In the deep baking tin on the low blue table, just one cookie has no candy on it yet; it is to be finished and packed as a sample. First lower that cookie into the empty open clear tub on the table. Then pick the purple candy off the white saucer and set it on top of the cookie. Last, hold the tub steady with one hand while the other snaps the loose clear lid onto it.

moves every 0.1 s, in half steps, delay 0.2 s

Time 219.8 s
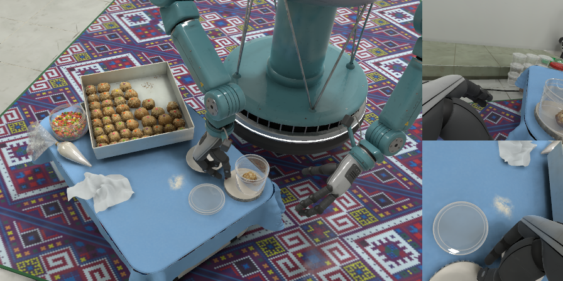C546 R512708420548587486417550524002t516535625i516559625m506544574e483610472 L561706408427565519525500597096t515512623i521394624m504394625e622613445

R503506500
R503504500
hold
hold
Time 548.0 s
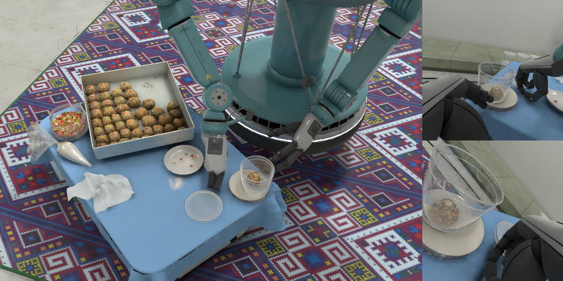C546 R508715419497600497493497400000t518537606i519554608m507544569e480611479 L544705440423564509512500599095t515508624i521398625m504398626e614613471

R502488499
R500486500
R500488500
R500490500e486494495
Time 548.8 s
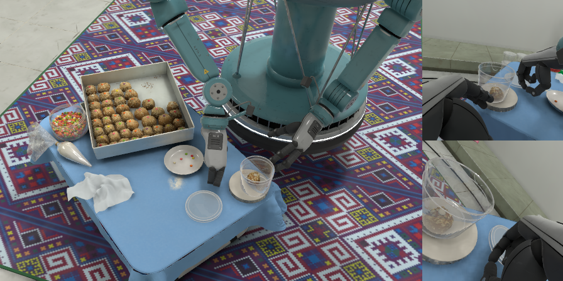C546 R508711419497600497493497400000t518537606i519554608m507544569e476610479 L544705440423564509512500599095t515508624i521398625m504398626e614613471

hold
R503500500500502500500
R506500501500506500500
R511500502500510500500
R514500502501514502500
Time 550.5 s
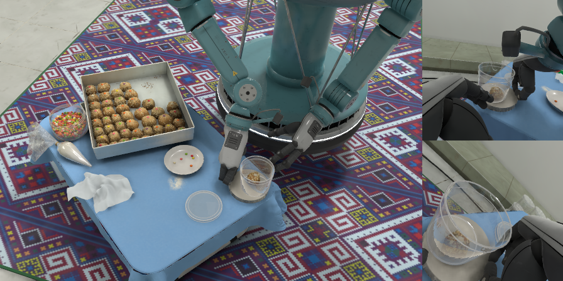C546 R517711420496600499461498408000t518537606i519554608m507544569e490613480 L544705440423564509512500599095t515508624i521398625m504398626e614613471

hold
R500504500
R500506500
R500504500
hold
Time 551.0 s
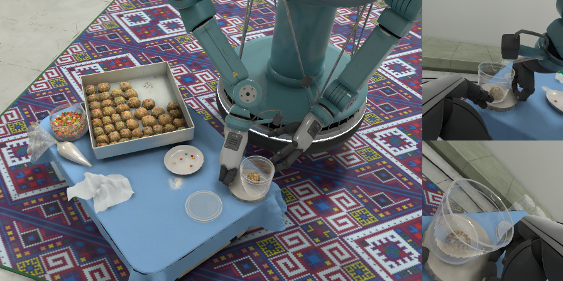C546 R517712420496600499461498408000t518537606i519554608m507544569e491613479 L544705440423564509512500599095t515508624i521398625m504398626e614613471

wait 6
R500502500
hold
hold
hold
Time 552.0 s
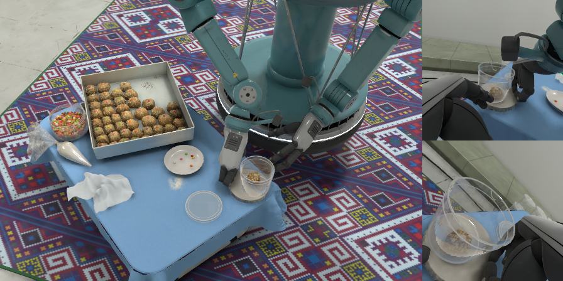C546 R517712420496600499462498408000t518537606i519554607m507544569e491613479 L544705440423564509512500599095t515508624i521398625m504398626e614613471

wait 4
Rt500501500
Rt500499500i500499500
Ri500501500
Rt500498500i500502500
Rt500497500i500503500
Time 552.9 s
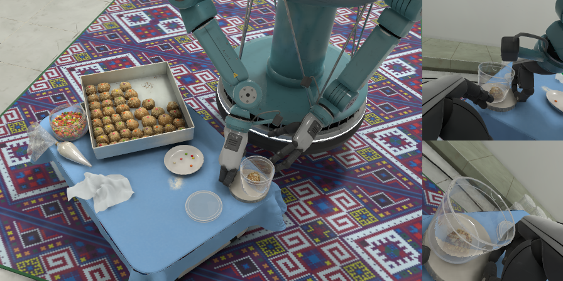C546 R517712420496600499461498408000t518537606i519554607m507544569e491613479 L544705440423564509512500599095t515508624i521398625m504398626e614613471

Rt500498500i499503500
Ri499503500
hold
hold
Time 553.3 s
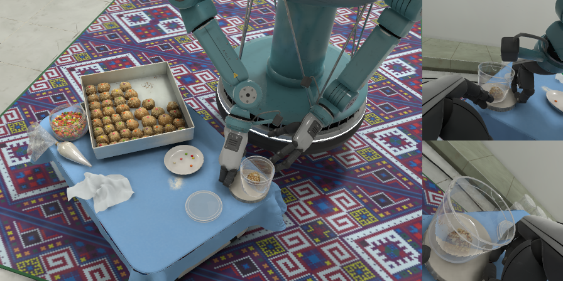C546 R517712420496600499462498408000t518535606i519556607m507544569e491613479 L544705440423564509512500599095t515508624i521398625m504398626e614613471

hold
hold
hold
hold
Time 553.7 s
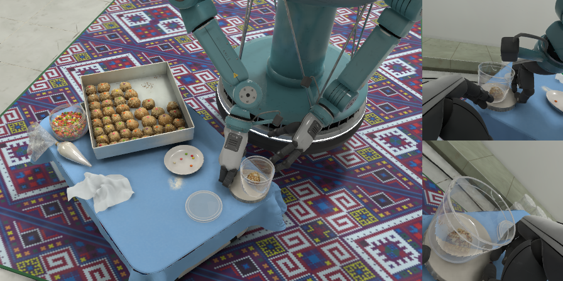C546 R517712420496600499462498408001t518535606i519557607m507544569e491613479 L544705440423564509512500599095t515508624i521398625m504398626e614613471

hold
hold
hold
hold
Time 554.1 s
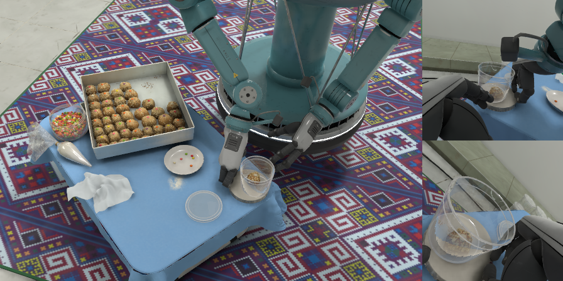C546 R517712420496600499462498408001t518535606i518558607m507544569e491613479 L544705440423564509512500599095t515508624i521398625m504398626e614613471

hold
hold
hold
R500498500500502500500
hold
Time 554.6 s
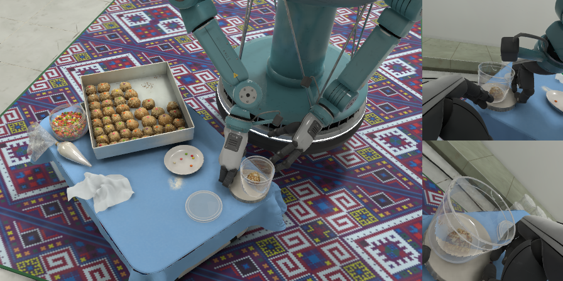C546 R517712420496600499462498408001t518535606i518558607m507544569e491613479 L544705440423564509512500599095t515508624i521398625m504398626e614613471

R498496501499502498500t500501500i500501500m500500502
R498494501
R500492500i500501501m500499503
R502492499t500500501m500500502
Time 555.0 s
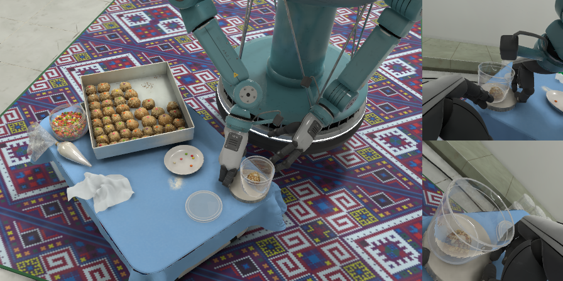C546 R517712420497600499460497408001t518535606i518558607m507543570e490613480 L544705440423564509512500599095t515508624i521398625m504398626e614613471

R498490501m500500502
R497488502m500501502
R492490503
R492494503
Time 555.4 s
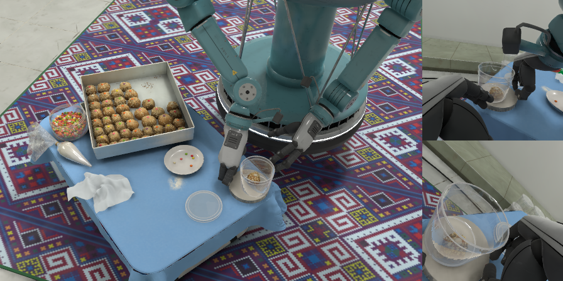C546 R517710420497600499460497408001t518535607i518559608m507543573e488613481 L544705440423564509512500599095t515508624i521398625m504398626e614613471

hold
R498498501
hold
hold
